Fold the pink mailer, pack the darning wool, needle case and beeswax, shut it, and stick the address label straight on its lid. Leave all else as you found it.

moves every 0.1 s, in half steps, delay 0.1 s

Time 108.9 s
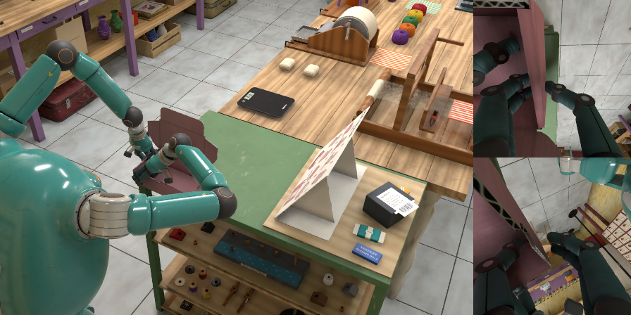C539 R423790571435575507445459427042t500444647i512501642m488505644e495748501 L427792602511598517418500557010t500495641i512467646m488469646e374676586

hold
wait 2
L499500497
hold
hold
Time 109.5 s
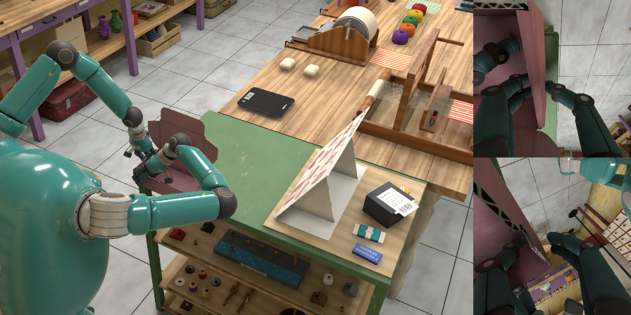C539 R423790571435575507445459427041t500444647i512501642m488505644e495748501 L427792602511598517418500557010t500495642i512467646m488469646e374676586

hold
R491508501509500493500
R485512501522498486500
R482510502524498485500
R484508503521498488500
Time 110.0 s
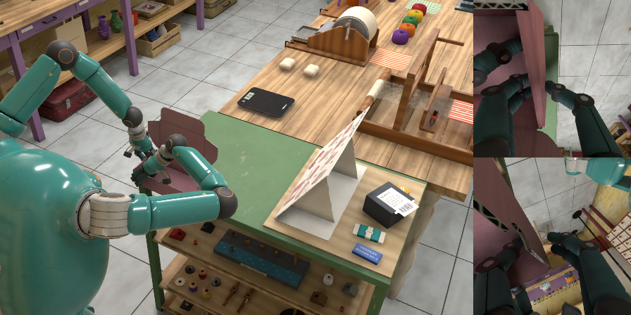C539 R421792572440579514443470423041t500444647i512501642m488505644e496748500 L427792602511598517418500557010t500495642i512467646m488469646e374676586

R486504504513500492500
R488504504505500498500
R489502507 L500500500
R489502507
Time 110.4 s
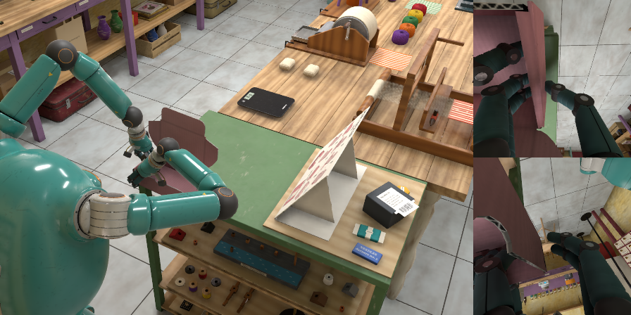C539 R419793573444580520442479421043t500443647i512501642m488505644e495748501 L427792602511598517418499557010t500495642i512468646m488469646e374676586

hold
R495500502502498501500
hold
hold
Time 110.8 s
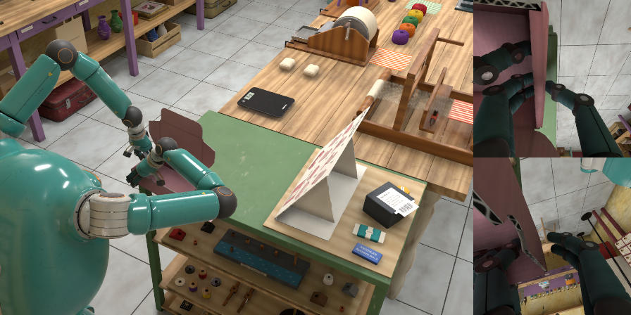C539 R418793573445581521441480422043t500443647i512501642m488505644e495748501 L427792602511598517418499557010t500495642i512469646m488469646e374676587

R497506503
R497512501
R497518501
R497522501
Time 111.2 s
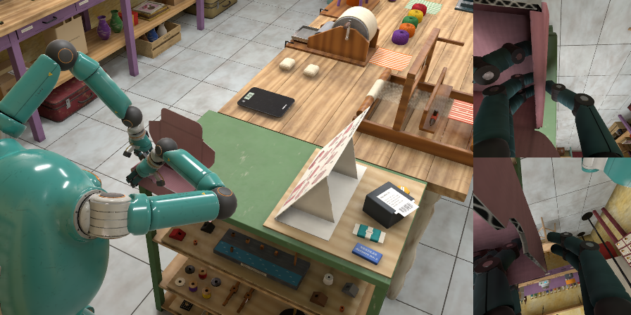C539 R418793574445580522441481421042t500444647i512501642m488505644e495748501 L427792602511598517418499557009t500496642i512469646m488469646e374676587

hold
R496520499
hold
hold
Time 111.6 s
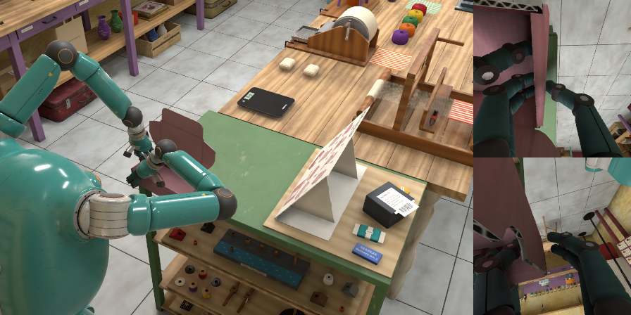C539 R418794574445580524441483421040t500445647i512501642m488505644e495749500 L427792602511598517418499557009t500496642i512469646m488470646e374676587

Lt500491495i500507498m500512497
Lt500499500i500500501m500501500
Lt500502500i500498500m500498500
Lt500502500i500497500m500497500
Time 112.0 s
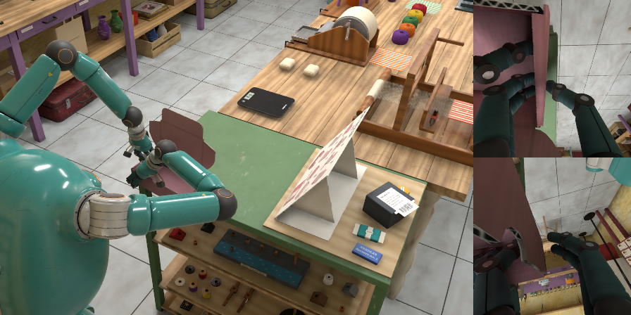C539 R418794574446580524441484421041t500445647i512501642m488505644e495749500 L427792602511598517418499557013t500498643i512468647m488469647e374676587

Lt500503499i500496500m500496500
Lt500512500i500493500m500494500
Lt500523501i500496500m500497500
Lt500526502i500501500m500501500
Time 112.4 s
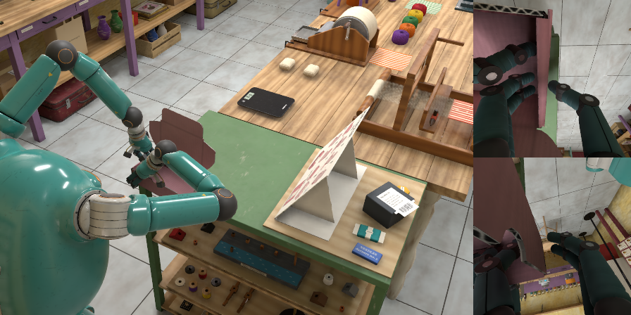C539 R418794574445580524441484421041t500445647i512501642m488505644e495749500 L427792601511598517418500557029t500509644i512463647m488464647e374676586

Lt500517502i500504500m500504500
Lt500507501i500506500m500506500
Li500507500m500507500
Li500507500m500507500
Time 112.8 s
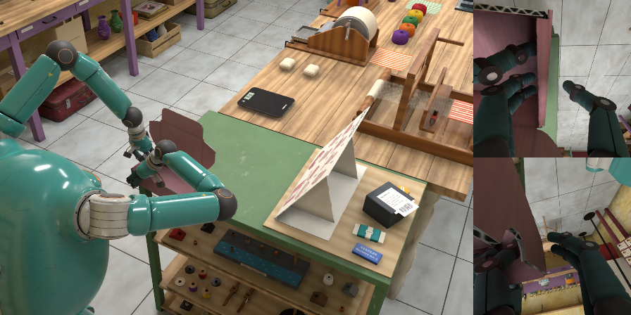C539 R418794574445580524441484421041t500445647i512501642m488505644e495749500 L427792601511598517418500557039t500526645i512469647m488470647e374676586

Li500507500m500507500
hold
Li500505500m500505500
Li500504500m500505500
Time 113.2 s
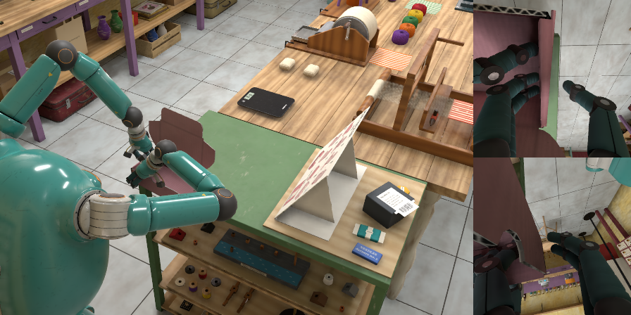C539 R418794574445580524441484421041t500444647i512501642m488505644e495749500 L427792601511598517418500557036t500526645i512473647m488473647e374676586

Li500504499m500505499
Li500504499
Li500504499
Lm500504499
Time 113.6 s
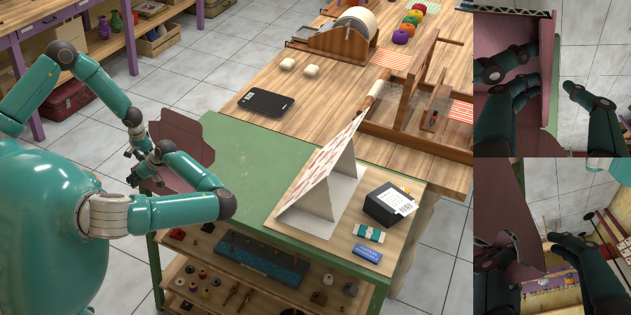C539 R418794574445580524442484420042t500444647i512501642m488505644e495749501 L427792601511598517418500557033t500526645i512475647m488476647e374676586

Li500504499
hold
L499500502
L502500501
L504500499m500503499
L505500498
L505500498
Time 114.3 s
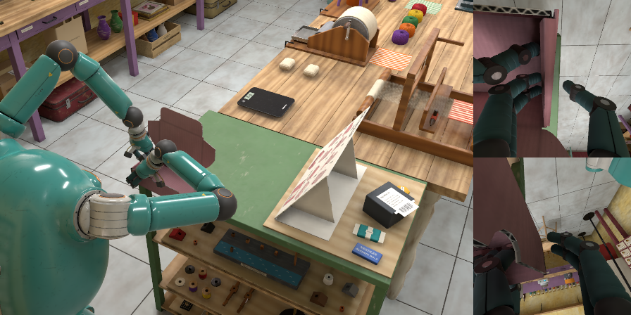C539 R418794574445580524442484420042t500444647i512501642m488505644e495749501 L428792601511598517418500557032t500526645i512477646m488477646e375676586

L505500498i500500501m500499500
L505498498i500498501m500498501
L508494496
L505482498i500498500
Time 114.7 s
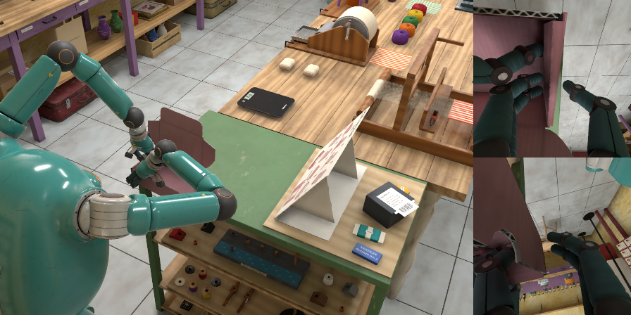C539 R418794574445580524442484420042t500444647i512501642m488505644e495749501 L429791600511598517418500557032t500526645i512477647m488477647e375676585

L503468499m500499500
L498460499497502501500
L494458498495504502500
L491460495489506507500
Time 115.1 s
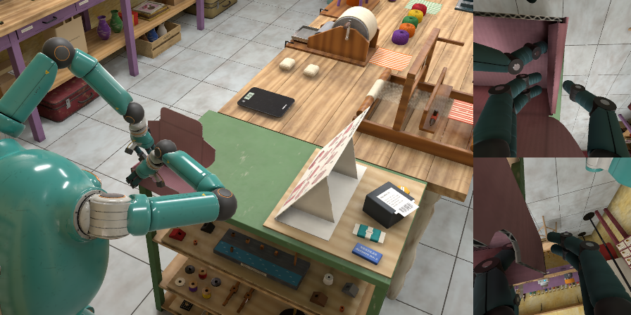C539 R418794574445580524442484420042t500444647i512501642m488505644e495749501 L429784599511598516418500558033t500526645i512475647m488476647e370672586

L487464489483508513500
L487474489483508511500
L495488496490506505500
hold
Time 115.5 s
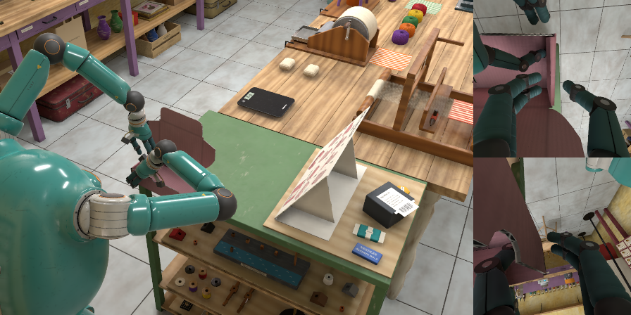C539 R418794574445580524442484420042t500444647i512501642m488505644e495749501 L426777597505600506422500562033t500526645i512475647m488476647e364673591

L499502502
hold
L501502504500498500500t500495500i500505500m500505500
L499504508496496499500
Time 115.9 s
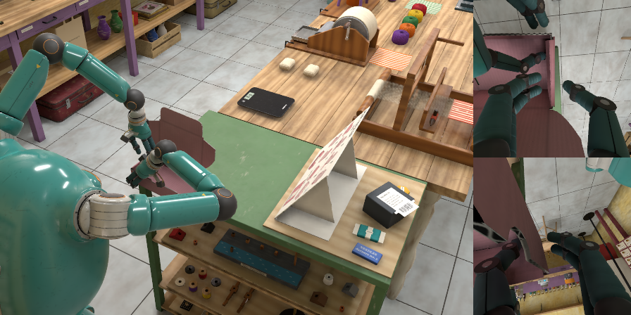C539 R418794574445580524442484420042t500444647i512501642m488505644e495749501 L426777597504600505422500562033t500526645i512475647m488476647e364673591

L497504509495494496500t500495500i500505500m500505500
L496504511493492495500t500495500i500505500m500505500
L497504508495494496500t500495500i500505500m500505500
L498504506t500495500i500505500m500505500
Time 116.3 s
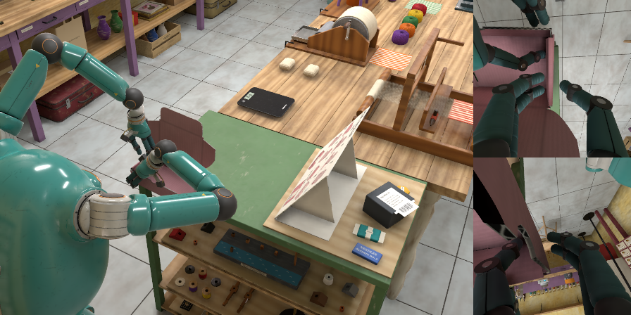C539 R418794574445580524442484420042t500444647i512501642m488505644e495749501 L425778598507600501419505558019t500518645i512482647m488483647e362674593

Lt500495500i500505500m500505500
Lt500495500i500505500m500505500
Lt500495500i500505500m500505500
Lt500495500i500505500m500505500
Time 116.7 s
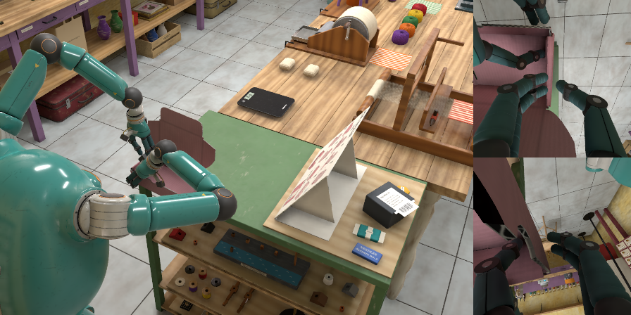C539 R418794574445580524442484420042t500444647i512501642m488505644e495749501 L425778598507600501419505558009t500513645i512487647m488487647e362674594

Lt500495500i500505500m500506500
Lt500495500i500505500m500506500
R499516497 L500504500t500496500i500506500m500505500
R499512497 L502508501t500493497i500506497m500506497
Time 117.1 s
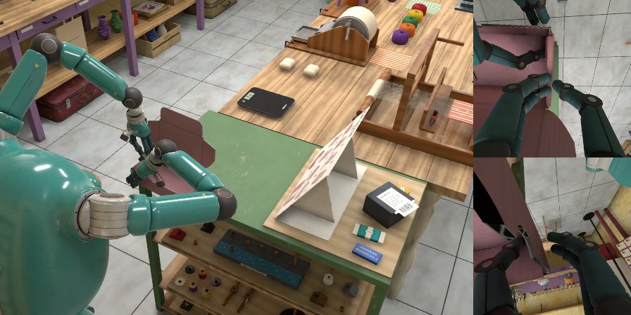C539 R418794574445580524442484420042t500443647i512501642m488505644e495749501 L425778598507600501419505558000t500507645i512493647m488494647e362674594

R499510497 L501512503t500483491i500514493m500513493
R500510500 L499514502t500474484i500520489m500521489
L500514500t500480488i500515492m500516492
L500516500t500488494i500509497m500510496
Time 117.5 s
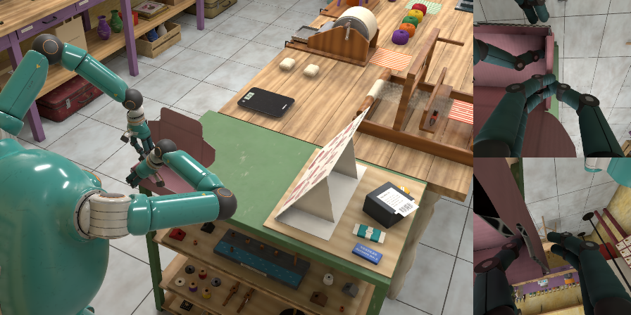C539 R418794574445580523442483421042t500443647i512501642m488505644e495749501 L425780598508600501419505558000t500502643i512499644m488499645e362675594

L500518500t500495497i500503499m500503498
Lt500502500i500497502m500498501
Lt500501500i500496502m500497501
hold
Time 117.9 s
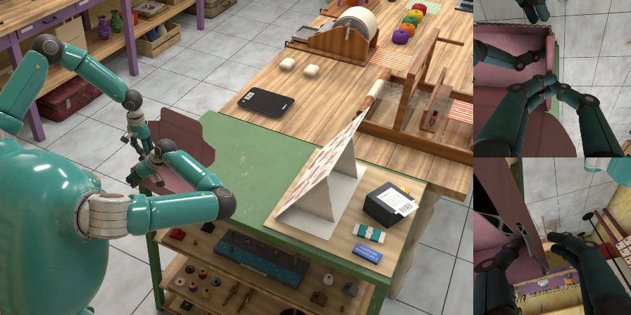C539 R418794574445580523442482421043t500443647i512501642m488505644e495749501 L425780598508600501419506558000t500505644i512500644m488499644e362675594

hold
R497512501 Lt500499500
R495512502
R492510504 Li500495502m500496502
R492510506 Lt500500499
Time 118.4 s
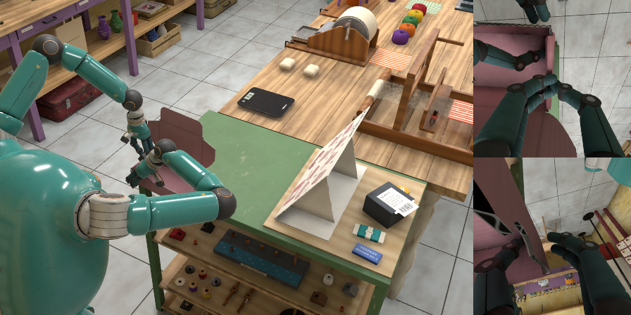C539 R418794574445581523441483421043t500443647i512501642m488505644e495749501 L425780598508600501419506558000t500506644i512500643m488499644e362676594

R489510507
R489510507
Li500494503
R490510505
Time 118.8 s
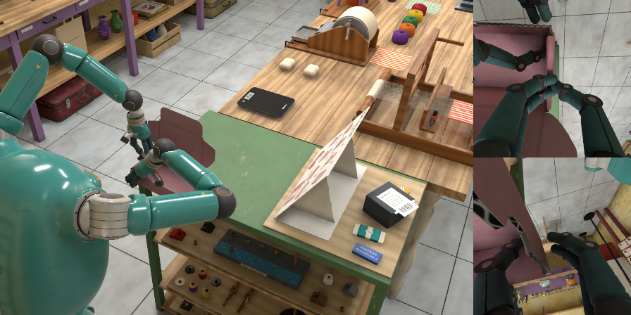C539 R417794574446581523440482422043t500443647i512501642m488505644e494748502 L425780598508600501419506558000t500507644i512500643m488500644e363676594

hold
Lm500495502
hold
L500512500
L501508498t500501500
L503506497i500494503
L506504496
L508502494
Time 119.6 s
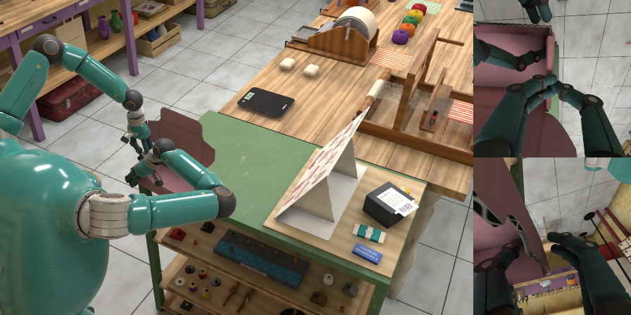C539 R417794575446581523440482422043t500443647i512501642m488505644e494748502 L425780598507600501419505558000t500507643i512500643m488499644e363675594

L508500494i500493503
L508502496
hold
hold
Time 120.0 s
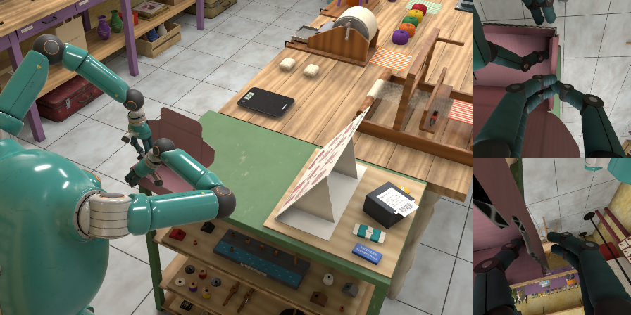C539 R417794575446581523440482422043t500442647i512501642m488505644e494748502 L426780598507600501419505558000t500507643i512499643m488499644e363675593

R496514501 L503500499m500495502
R498518499 L500492500499500497500t500504501i500490504m500492503
L492488497494502487500t500511502i500484504m500486503
L484488497489502477500t500514502i500485502m500485502
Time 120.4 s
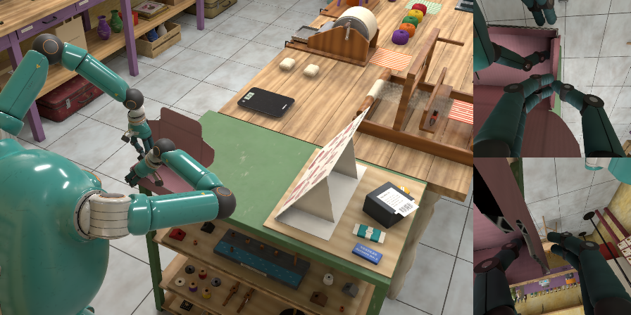C539 R417794575445580523441483421043t500443647i512501642m488505644e494749502 L426778597511599500419509559002t500511644i512491647m488492646e360674594

R496518499 L480492495485504471500
L481496493485504469500t500505500m500494500
L482498492485504469500t500501500i500498500
L484500492485504471500
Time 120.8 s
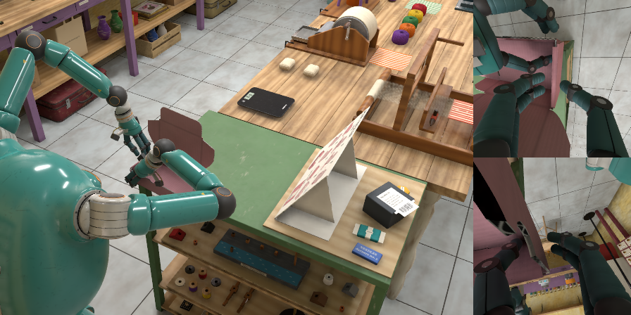C539 R417794575445580524441483421043t500443647i512501642m488505644e494749502 L422776595532594489426532559023t500521645i512480647m488481647e344676601

L489500496489502482500t500499500i500501499
Lm500501500
hold
Lt500499500i500501500
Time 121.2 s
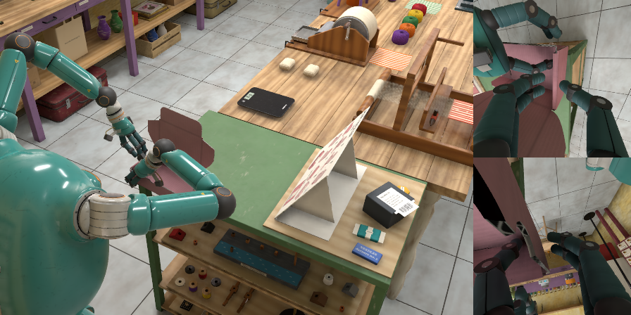C539 R417794575445580524441484421043t500443647i512501642m488505644e494749502 L421776595539591484429540558021t500520645i512481646m488482647e337679604

Lm500501500
L499504502499500497500
L496514499493502489500
L493524495486502480500
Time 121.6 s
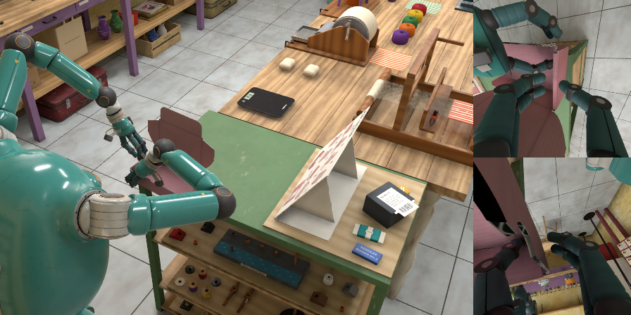C539 R417794575445580524441484421043t500443647i512501642m488505644e494749502 L421778594543588481432546557020t500519645i512482647m488482647e336681605

L496528494484502478500
L500524494489502483500
L505518493493502491500
L508512494
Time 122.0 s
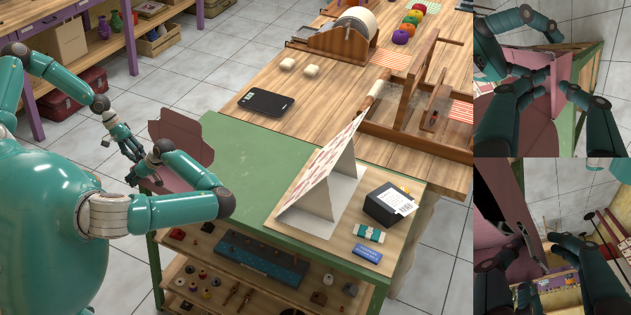C539 R417794575446580524441484421043t500443647i512501642m488505644e494749502 L421782592552582474438556554020t500519645i512482647m488483647e329691610

R496510501 L505508498
R493506502
R490504503
R488504504 Lt500499501
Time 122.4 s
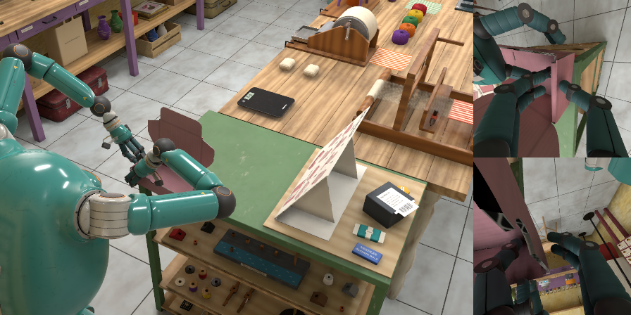C539 R417794575445581523441482421043t500442647i512501642m488505644e494749503 L421783592552581474438557554020t500519645i512482647m488483647e330691610

R488506504
hold
R493506502 Lt500498500
Lt500498500
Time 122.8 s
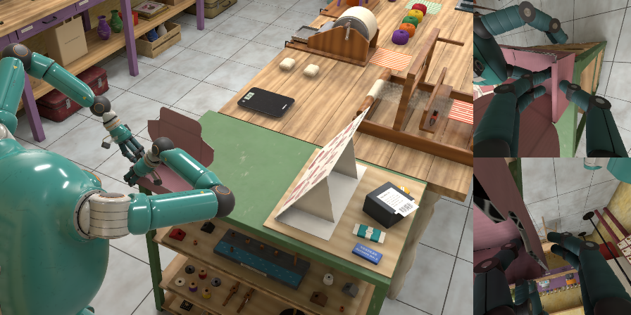C539 R416793575445581522441481422044t500441647i512501642m488505644e493749503 L421782592552582474438557554020t500520646i512482647m488483647e330691610

hold
hold
R495504502 Lt500498500
R492502504
R490500505 Lt500497499
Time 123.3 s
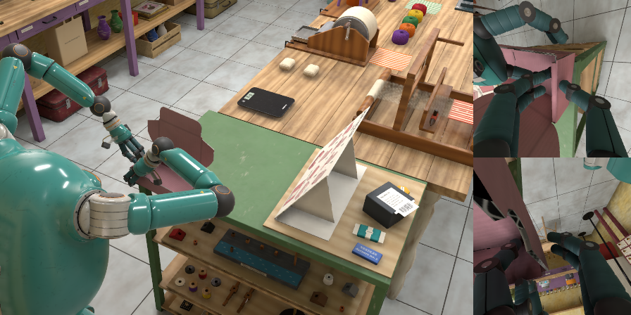C539 R416793576445581522441481422044t500441647i512501642m488505644e493749504 L421783592552582474438557554020t500519646i512482647m488483647e330691610

R490498505
L503502497501500498500
R493498502 L503502497
hold
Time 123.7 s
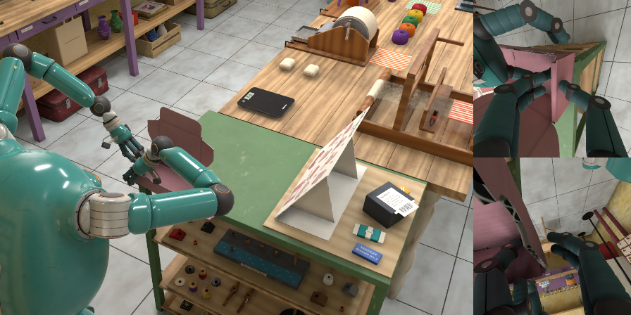C539 R415793576445581521441480422045t500441647i512501642m488505644e493749505 L421783592552581474438557554020t500519645i512482647m488483647e330691610

hold
R495506502
R495514502
R494522500
R494526500 L503502499
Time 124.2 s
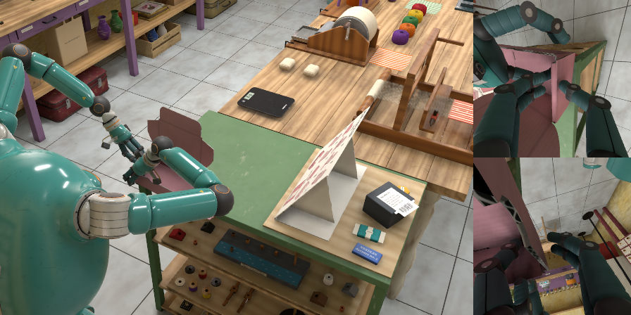C539 R415793576445581522441481422043t500442647i512501642m488505644e493749504 L421783592552581475438557554020t500519646i512482647m488483647e330691610

R494526500 L499496502
L494488506
L497476508501500504500t500496499
R494524500 L501468511505500510500
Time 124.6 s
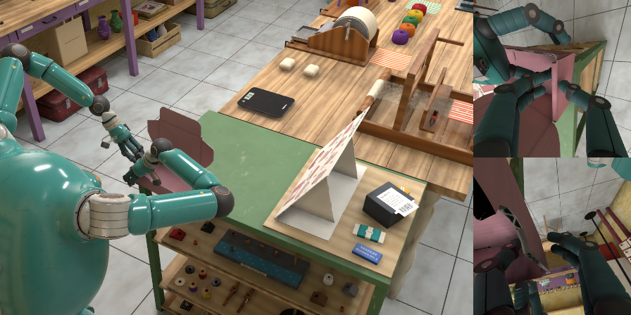C539 R415794576446580525441484421043t500443647i512501642m488505644e493749504 L420780593551582475437556554018t500517645i512482647m488483647e328690610

L508478513510498520500t500501500
L514490513514498528500
L518498515517498531500
L518500517517498529500
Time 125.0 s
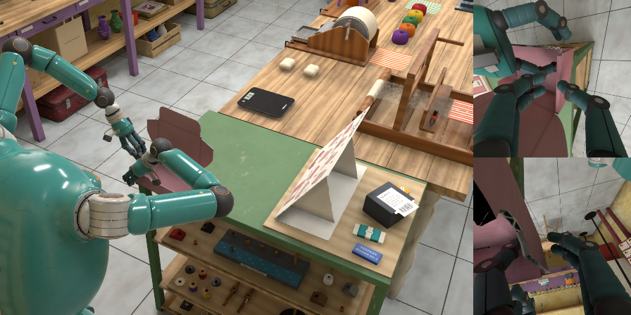C539 R415794577446580525441485421043t500442646i512501642m488505644e493749504 L422777595539590482430542557018t500518645i512482647m488483647e340680604

L518500517517498529500
L518498517517496531500
L518498517517496531500
L516500516515498529500
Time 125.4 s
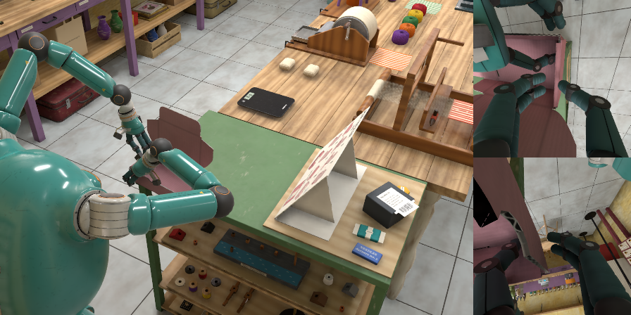C539 R415794577446580525441485421043t500442646i512501642m488505644e493749504 L425776598518598495422518560019t500518645i512482647m488483647e356675597

L511500510511500518500
hold
hold
hold
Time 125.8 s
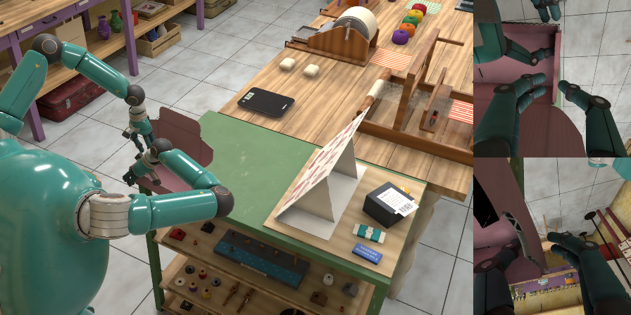C539 R415794577446580525441485421043t500442646i512501642m488505644e493749504 L427776599507600501420505560019t500518645i512482647m488483647e362675594

hold
hold
L501502504
hold
hold
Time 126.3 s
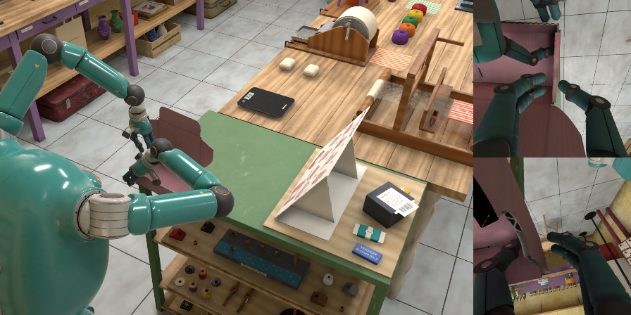C539 R415794577446580525441485421043t500442646i512501642m488505644e493749504 L427776600507600501420505560019t500518645i512482647m488483647e362675594

hold
L499506504t500496500i500505500m500505500
L498510506
Lt500496500i500505500m500505500
L499504504t500496500i500505500m500506500
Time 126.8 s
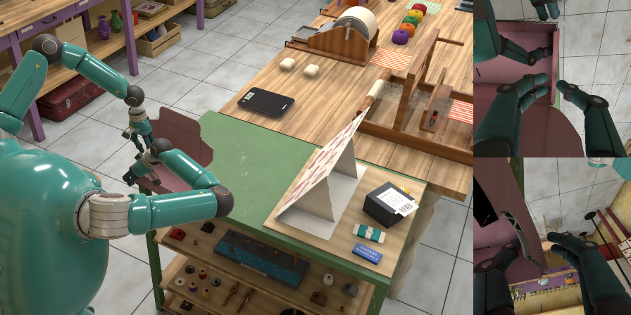C539 R415794577446580525441485421043t500442646i512501642m488505644e493749504 L427777600507600501420505560011t500514645i512486647m488487647e362676594

L499502502t500496500i500505500m500505500
Lt500496500i500505500m500506500
Lt500496501i500505500m500506500
Lt500496501i500505500
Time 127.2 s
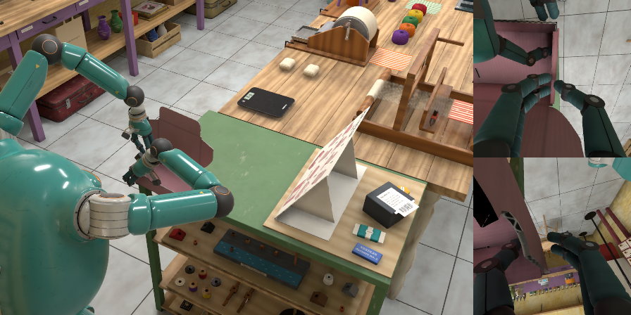C539 R415794577446580525441485421043t500442646i512501642m488505644e493749504 L426778600507600501420505560001t500510645i512492647m488493647e362676594

Lt500495500i500504500
Lt500496498i500504499m500504498
Lt500487493i500511495m500511495
Lt500480489i500516492m500516492
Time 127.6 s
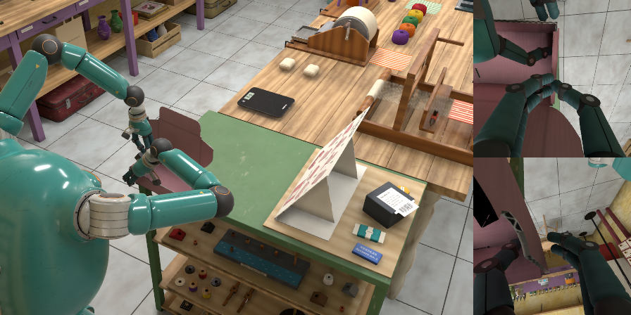C539 R415794577446580525441485421043t500442646i512501642m488505644e493749504 L426778600507600501420505560000t500505645i512496646m488497646e362676594

Lt500478486i500518490m500518490
L499508504t500485492i500512494m500512494
L496514505t500493496i500506497m500506497
L496518505t500499500i500501500m500501500
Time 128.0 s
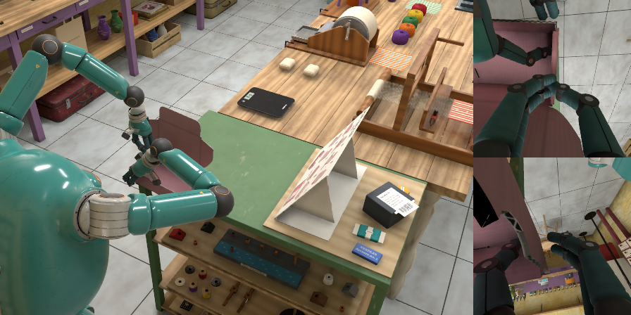C539 R415794577446580525441485421043t500442646i512501642m488505644e493749504 L426779600507600501420505560000t500503644i512498645m488499645e362676595

L499516504t500502500i500498500m500499500
L499520504t500501500i500498501
L499524504
L497528503
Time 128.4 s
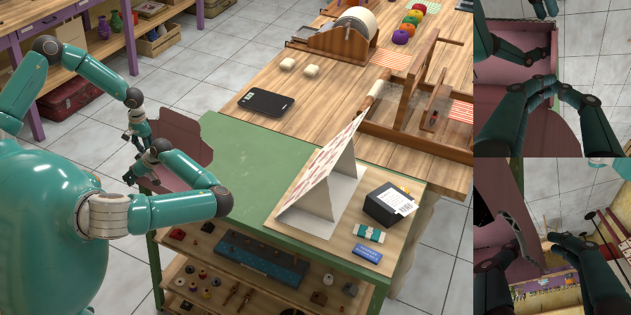C539 R414794577446580525441485421044t500442646i512501642m488505644e493749504 L426780601508600501420506560000t500506644i512500643m488500644e362677595

L497532503
L497532503i500496503m500497502
Lt500488494i500503500m500504499
Lt500478487i500510495m500512494
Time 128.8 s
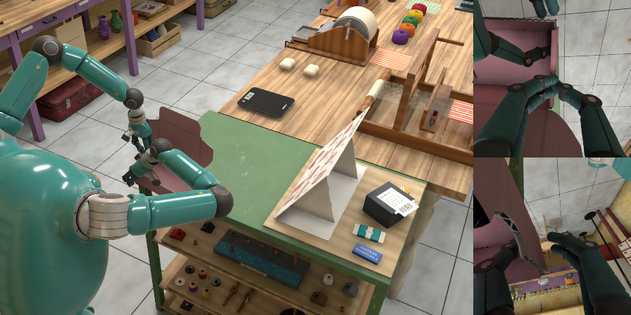C539 R414794576446580525441485421044t500441646i512501642m488505644e493749504 L426780601508600501420506560000t500507644i512502642m488501643e362677595

L497530503t500473482i500514492m500516491
Lt500474483i500514493m500515492
hold
L499522502t500475485m500514493
L500508500
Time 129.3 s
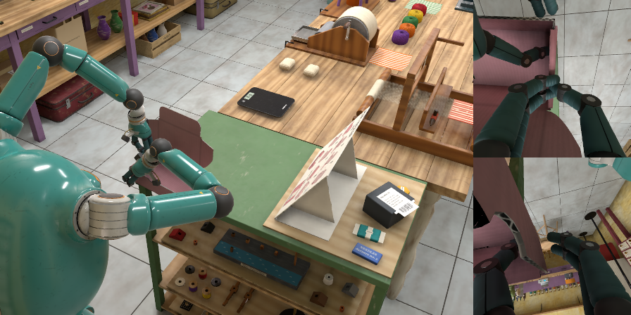C539 R414794577446580525441485421044t500441646i512501642m488505644e493750504 L426781601508600501420506560000t500503642i512504641m488503642e362677595

L503496499
L508492494t500477485m500515492
L511492493i500514492m500516491
L510500495
